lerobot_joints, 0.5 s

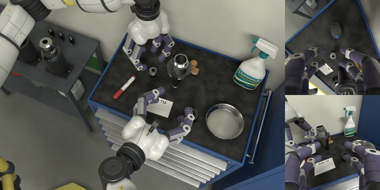R joints 116 13 -112 117 26 -55 -154, 729 184 1110, 76 55 -34, 53 -84 -14, 92, tips 29 -59 235, 29 59 234, -29 59 234, -29 -59 234. L joints 97 49 -77 87 -82 106 50, 745 438 1068, -1 -8 -100, 98 17 -2, 58, tips 29 42 235, 29 -42 234, -29 -42 234, -29 42 234. Torso joints 582. Camera 512 -135 1987, 14 41 -90, 94 -35 -1
{"right_j1.pos": 116.4, "right_j2.pos": 12.6, "right_j3.pos": -112.1, "right_j4.pos": 117.1, "right_j5.pos": 25.6, "right_j6.pos": -55.3, "right_j7.pos": -154.4, "right_grip.pos": 46, "right_thumb_x.pos": 29.5, "right_thumb_y.pos": -58.7, "right_thumb_z.pos": 234.7, "right_index_x.pos": 29.5, "right_index_y.pos": 58.8, "right_index_z.pos": 234.5, "right_middle_x.pos": -29.5, "right_middle_y.pos": 58.7, "right_middle_z.pos": 234.5, "right_ring_x.pos": -29.5, "right_ring_y.pos": -58.6, "right_ring_z.pos": 234.5, "left_j1.pos": 97.2, "left_j2.pos": 49.2, "left_j3.pos": -77.2, "left_j4.pos": 86.9, "left_j5.pos": -82.0, "left_j6.pos": 105.6, "left_j7.pos": 50.2, "left_grip.pos": 29, "left_thumb_x.pos": 29.4, "left_thumb_y.pos": 42.1, "left_thumb_z.pos": 234.6, "left_index_x.pos": 29.5, "left_index_y.pos": -41.6, "left_index_z.pos": 234.5, "left_middle_x.pos": -29.5, "left_middle_y.pos": -41.7, "left_middle_z.pos": 234.4, "left_ring_x.pos": -29.5, "left_ring_y.pos": 41.7, "left_ring_z.pos": 234.5, "t1.pos": 582.3}

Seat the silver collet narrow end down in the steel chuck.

{"right_j1.pos": 119.0, "right_j2.pos": 9.1, "right_j3.pos": -117.9, "right_j4.pos": 116.4, "right_j5.pos": 19.1, "right_j6.pos": -55.4, "right_j7.pos": -153.4, "right_grip.pos": 46, "right_thumb_x.pos": 29.5, "right_thumb_y.pos": -58.7, "right_thumb_z.pos": 234.9, "right_index_x.pos": 29.5, "right_index_y.pos": 59.0, "right_index_z.pos": 234.5, "right_middle_x.pos": -29.5, "right_middle_y.pos": 59.0, "right_middle_z.pos": 234.5, "right_ring_x.pos": -29.5, "right_ring_y.pos": -59.0, "right_ring_z.pos": 234.5, "left_j1.pos": 96.4, "left_j2.pos": 50.2, "left_j3.pos": -78.4, "left_j4.pos": 88.4, "left_j5.pos": -82.8, "left_j6.pos": 103.0, "left_j7.pos": 50.2, "left_grip.pos": 29, "left_thumb_x.pos": 29.4, "left_thumb_y.pos": 42.2, "left_thumb_z.pos": 235.0, "left_index_x.pos": 29.5, "left_index_y.pos": -42.2, "left_index_z.pos": 234.6, "left_middle_x.pos": -29.5, "left_middle_y.pos": -42.0, "left_middle_z.pos": 234.5, "left_ring_x.pos": -29.5, "left_ring_y.pos": 42.3, "left_ring_z.pos": 234.6, "t1.pos": 582.9}
